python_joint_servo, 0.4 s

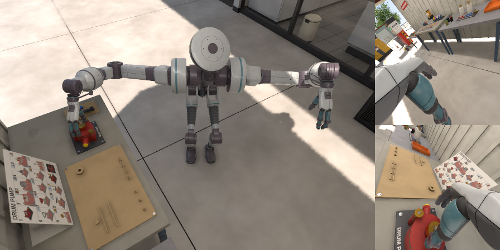R joints -31 63 92 103 91 -74 -9, 441 -789 123, 4 -1 -100, 99 -10 4, 95, tips 22 -5 153, 33 108 155, 9 111 155. L joints 8 79 72 118 88 -97 17, 508 568 259, 0 0 -100, -100 0 0, 119, tips 21 14 152, 30 -130 154, 6 -130 154. Torso joints 271. Base. Camera 1401 -153 1230, -66 1 -75, 2 100 0
right.servo_j([-0.549, 1.101, 1.598, 1.796, 1.582, -1.285, -0.157])
right.gripper.move(0.095)
right.move_thumb(0.022, -0.005, 0.153)
right.move_index(0.033, 0.108, 0.155)
right.move_middle(0.009, 0.111, 0.155)
left.servo_j([0.132, 1.371, 1.255, 2.064, 1.544, -1.691, 0.305])
left.gripper.move(0.119)
left.move_thumb(0.021, 0.014, 0.152)
left.move_index(0.030, -0.130, 0.154)
left.move_middle(0.006, -0.130, 0.154)
torso.move(0.271)
base.move(0.000, 0.000, 0.000)

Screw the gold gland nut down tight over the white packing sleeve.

right.servo_j([-0.510, 1.112, 1.585, 1.712, 1.729, -1.361, -0.433])
right.gripper.move(0.084)
right.move_thumb(0.022, -0.006, 0.153)
right.move_index(0.033, 0.097, 0.155)
right.move_middle(0.009, 0.099, 0.155)
